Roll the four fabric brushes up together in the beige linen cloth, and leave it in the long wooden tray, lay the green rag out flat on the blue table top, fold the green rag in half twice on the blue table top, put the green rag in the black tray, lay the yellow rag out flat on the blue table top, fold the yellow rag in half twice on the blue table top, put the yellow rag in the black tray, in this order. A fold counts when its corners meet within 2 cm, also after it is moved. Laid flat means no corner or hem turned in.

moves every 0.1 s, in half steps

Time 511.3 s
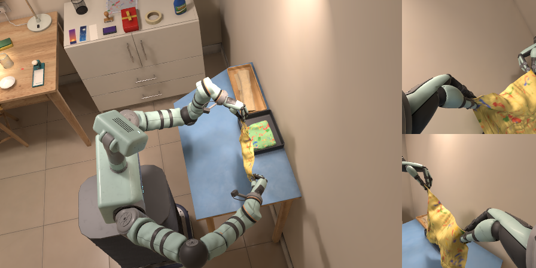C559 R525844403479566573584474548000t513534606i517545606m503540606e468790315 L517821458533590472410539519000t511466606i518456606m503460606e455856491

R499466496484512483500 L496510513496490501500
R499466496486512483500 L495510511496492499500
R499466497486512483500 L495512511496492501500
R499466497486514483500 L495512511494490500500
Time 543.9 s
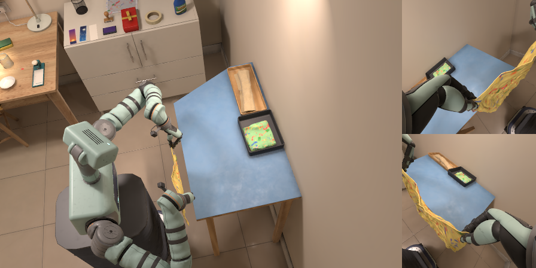C559 R452846381462591518588529536000t512535605i518544606m504543606e451841302 L440846445473593475405471496000t512466605i518458605m502461606e408836516

hold
hold
hold
hold
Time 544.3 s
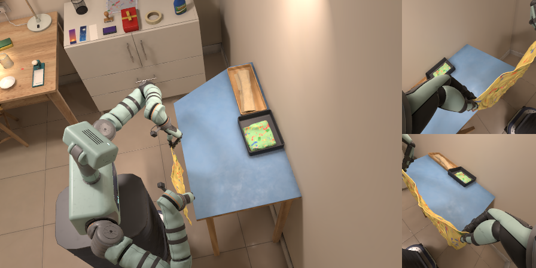C559 R452846381463591518588529536000t512535605i518544606m504543606e451841302 L440846445473593475405471496000t512466605i518458605m502461606e408836516

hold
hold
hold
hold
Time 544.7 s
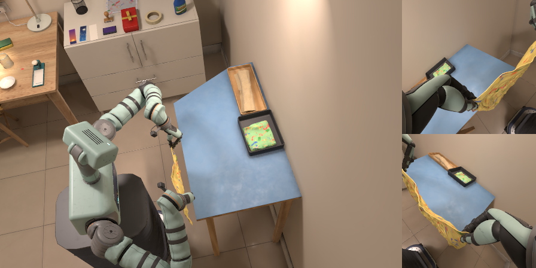C559 R452846381462591518588529536000t512535605i518544606m504543606e451841302 L440846445473593475405471496000t512466605i518458605m502461606e408836516

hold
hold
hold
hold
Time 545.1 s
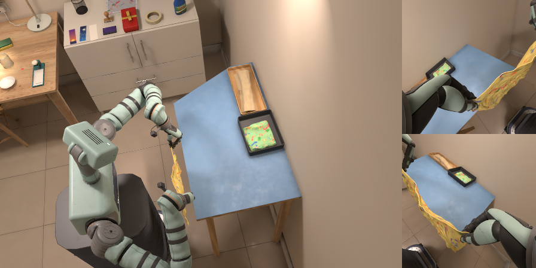C559 R452846381463591518588529536000t512535605i518544606m504543606e451841302 L440846445473593475405471496000t512466605i518458605m502461606e408836516

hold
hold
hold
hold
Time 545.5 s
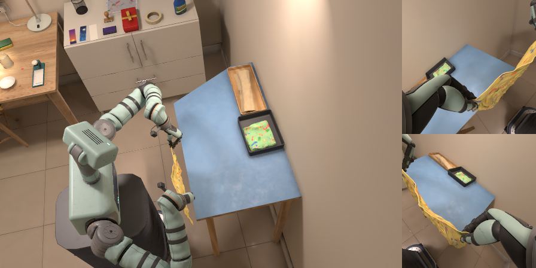C559 R452846381463591518588529536000t512535605i518544606m504543606e451841302 L440846445473593475405471496000t512466605i518458605m502461606e408836516

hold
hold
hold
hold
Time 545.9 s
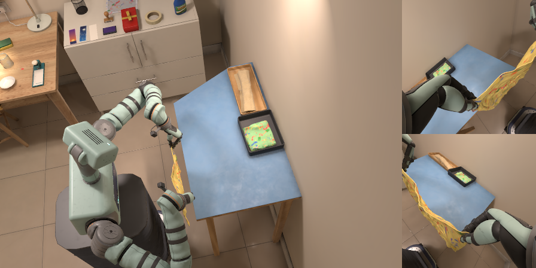C559 R452846381462591518588529536000t512535605i518544606m504543606e451841302 L440846445473593475405471496000t512466605i518458605m502461606e408836516

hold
R510504503 L510504501e506520494
R522510505e502528515 L522510505e510530488
R534514506e502536520 L534514506
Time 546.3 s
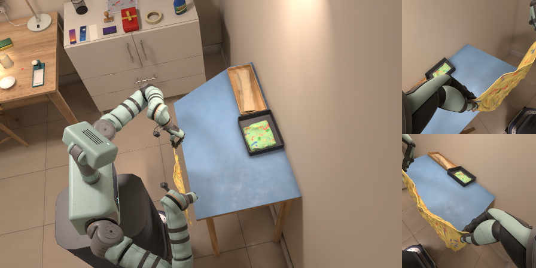C559 R454847381462591518588529536000t512535605i518544606m504543606e451843304 L443847445472593475405471496000t512466605i518458605m502461606e409839514

R540518506 L540518506
R544520507 L544520507
R546520508 L546520508
R546520508e499538529 L546520508e514542475
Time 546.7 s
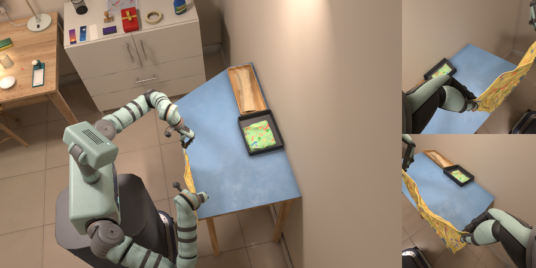C559 R465852383462591518588530536000t512535605i518544606m504543606e451850308 L453852447472593475405470496000t512466605i518458605m502461606e412846511

R546520508e500540534 L546522508
R546522508 L546522508
R546522508 L546520508
R546520508 L546520508
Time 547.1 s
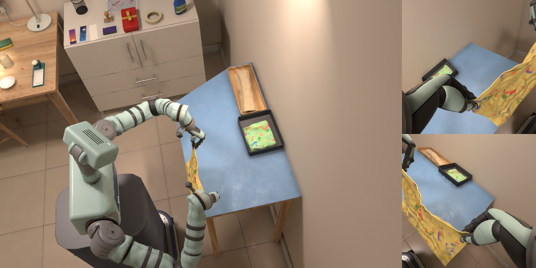C559 R477858385462591518588530536000t512535605i518544606m504543606e451857315 L465858449472593475405470496000t512466605i518458605m502461606e415853505

R546522508e498534541 L546522508
R543524509 L544524507e510524474
R543524509 L544524507
R544526507 L544526507
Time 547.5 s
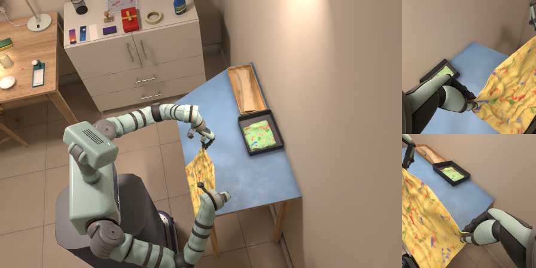C559 R486863387462591518588530537000t512535605i518544606m504543606e450863323 L474863451472593475405470496000t512466605i518458605m502461606e417858499

R542526507501500496500 L542528507501500496500
R542526507e492526546 L542526507
R542528507501500496500 L542526507499500496500
R541530509 L542528507
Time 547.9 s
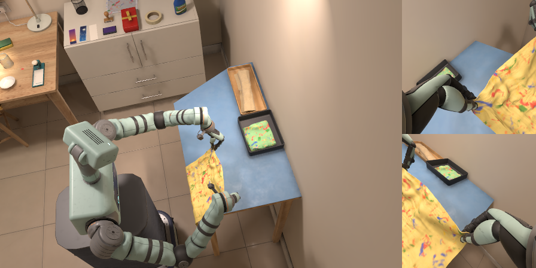C559 R496870389463591518588529537000t512535605i518544606m504543606e449868332 L485870453473593475404471496000t512466605i518458605m502461606e419864492

R541528509501502496500 L540528506501500496500e512520462
R537524508 L536526507e511516466
R532522506499500496500 L532524506501498496500
R524516503 L526516504
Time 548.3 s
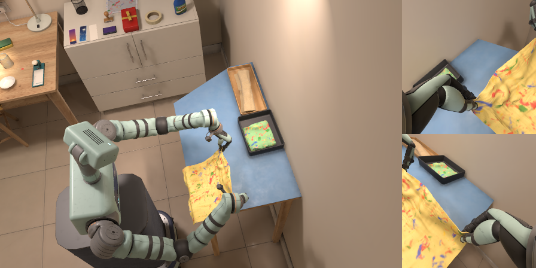C559 R506877391464591518589527537000t512535605i518544606m504543606e449869337 L494877455475593475404473496000t512466605i518458605m502461606e421867486

R518512503501500496500 L518510503501500496500
L508504500
R500498500
hold
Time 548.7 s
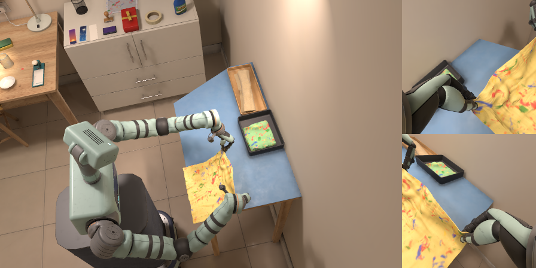C559 R508879391465592519589526537000t512535605i518544606m504543606e449869338 L496879455476594475404474496000t512466605i518458605m502461606e422867484

hold
hold
hold
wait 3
R501496498 L500496500
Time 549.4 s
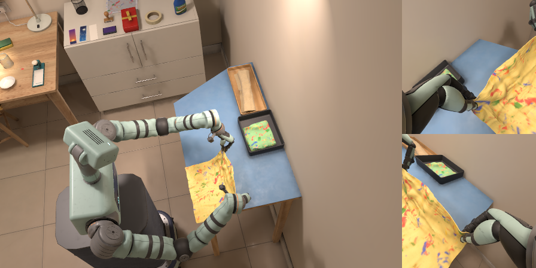C559 R508879391465592519589526537000t512535605i518544606m504543606e449869338 L496879455476594475403474496000t512466605i518458605m502461606e422867484

R504496499501500498500 L504496501
R506496500 L506496502499500497500
R508498500501500498500 L508496500
R506496502 L506496500501500498500
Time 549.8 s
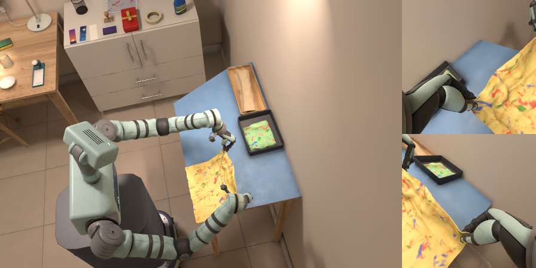C559 R510879392466592520590525537000t512535605i518544606m504543606e449868339 L498879456477594475403475496000t512466605i518458605m502461606e423866484

R500494500501500498500
R485492495502500492500 L486492498502500492500
R469488492504498489500 L468488494502500488500
R457488491503496482500e473538485 L457488491503502484500
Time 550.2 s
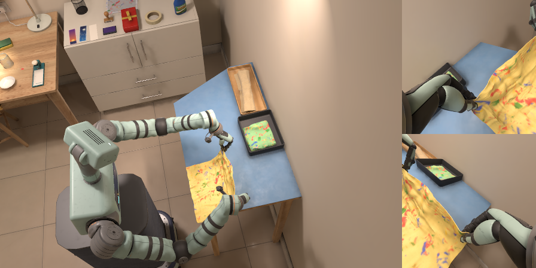C559 R508878391471593521590520538000t512535605i518544606m504543606e448871337 L496878455482595476402480496000t512466605i518458605m502461606e420869485

R451492489504496480500 L451492489504502480500
R451496489505496478500 L452496487503502478500
R452500487505496476500 L454498488503502476500e457544503
R454500486505494476500 L454500488505502476500
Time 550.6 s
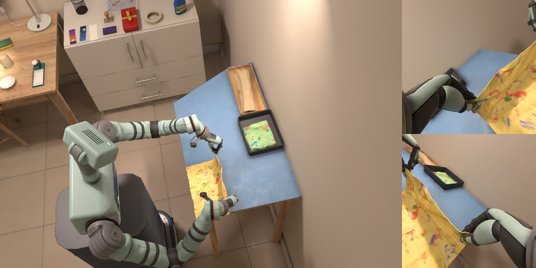C559 R496878388489597524591500541000t512535605i518544606m504543606e439882332 L485877452501598480400500497000t512466605i518458605m503461606e410878488

R456502486505494478500 L454502486505502478500
R457504489503494478500 L458504487505500478500
R459508489503494476500 L460508487507500477500
R462512488503494476500 L460512487507502477500
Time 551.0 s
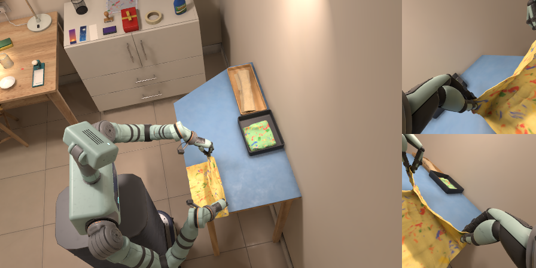C559 R488879386506596527587482545000t512535605i518544606m504543606e428890326 L476879450518597484402518498000t512467605i518459605m503461606e400886489

R462516488505494478500 L460516487507502477500
R459518489505494476500e429536484 L462518488507500477500
R459520489505496476500 L462520488505500476500
R460522487505496476500 L460524487505500476500
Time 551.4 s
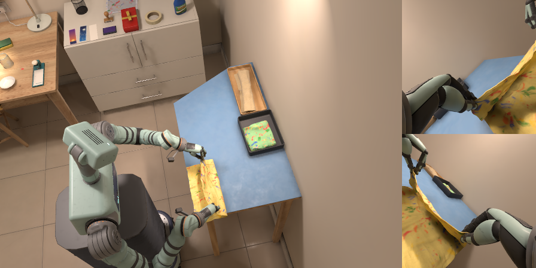C559 R481883383521593530582467547000t512535605i518544606m504543606e412898322 L470883448533594488406534499000t512467605i518459605m503461606e385894489

R460526487505496476500 L460526487505500478500
R464528489505498478500 L462526488505500478500
R468526490504498480500 L466526489506500481500
R473522492505498485500 L473522492505498485500
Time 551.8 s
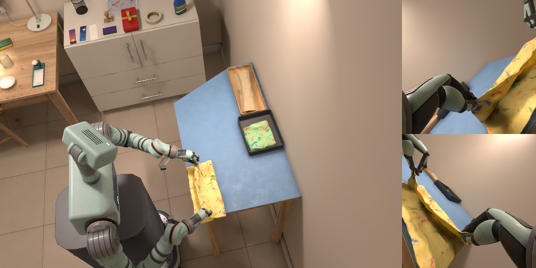C559 R473890381537586534573450547000t512535605i518544606m504543605e394902317 L461890445549587493413550501000t512467605i518459605m503462606e369898489

R481518494504498489500 L481518494502498488500
R489508496 L490508497
hold
hold
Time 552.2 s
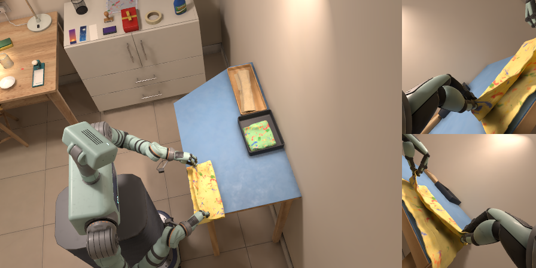C559 R471892380539585536571447547000t512535605i518544606m504543605e387903314 L460892444553585493415553500000t512467605i518459605m503462606e363898488

L497498501
hold
hold
R494500498501500498500 L494500498501500498500
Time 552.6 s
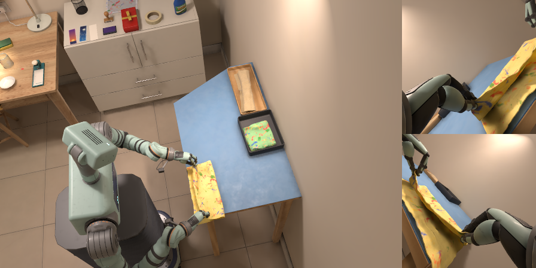C559 R471892380540585536571447547000t512535605i518544606m504543605e387903314 L459892444553585493415553500000t512467605i518459605m503462606e363898488

R492504498501500496500 L492504498501500496500
R488508498502498494500 L489506496502500494500
R484508497502498492500 L487508496502500492500
R482508497501500490500 L485510495502498492500
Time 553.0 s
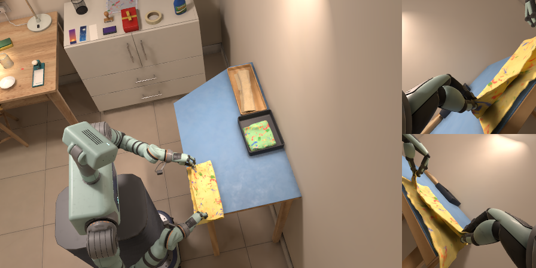C559 R469894380543583537568444547000t512535605i518544606m504543605e382902313 L458893444556583495417556501000t511467605i518459605m503462606e359899488

R482510497500500492500 L485510495502498492500
R482512497500500492500 L484510497502498492500
R484510497500500492500 L485510495504500495500
R489506496500500494500 L489506496504500495500
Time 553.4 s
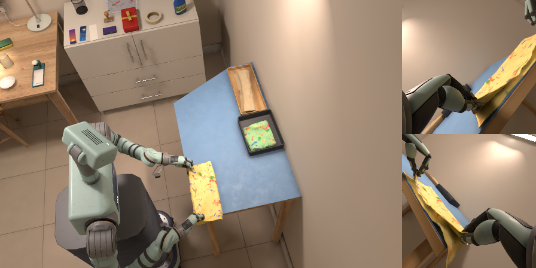C559 R466896379548579537564439547000t512535605i518544606m504543605e375902312 L455896443560580497420560501000t511467605i518459605m503462606e353899486

R492504498 L492504500503500497500
R494502500
L498498499
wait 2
Rt502511497i499494498m500497499 Lt502488496i499506498m501502498
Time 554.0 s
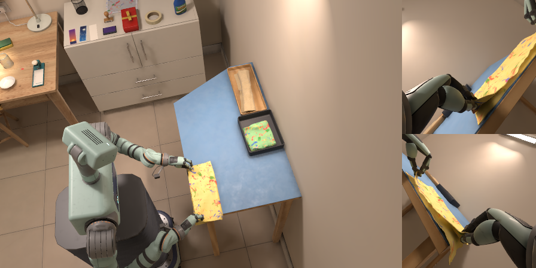C559 R465897379549579537564439547000t512535605i518544606m504543605e373901311 L454897443561579498421561502000t511467605i518459605m503462606e351899486

Rt501502498i500501499m500504499 Lt502497498i499497500m500494500
Rt501492499i500510500m500511500 Lt501507499i500486501m500488499
Rt501488499i500514500m500512500 Lt501511499i500484501m500485500
Rt501486499i500512499m500510500 Lt502512500i500483500m501486500
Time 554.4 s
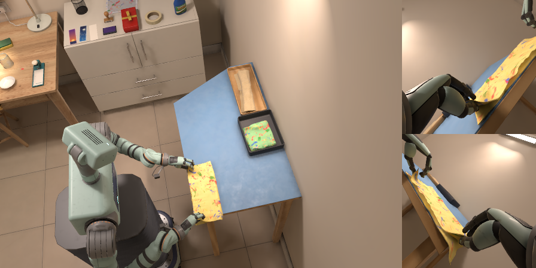C559 R465897379549579537564439547013t513527605i518553606m504553605e373901311 L454897443561579498421561502012t512473604i518447606m503449605e351899486

Rt500492500i500506500m500505500 Lt501507500i500493499m501492500
Rt500497500i500501500
Li500502499
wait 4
R496498499 L496498499
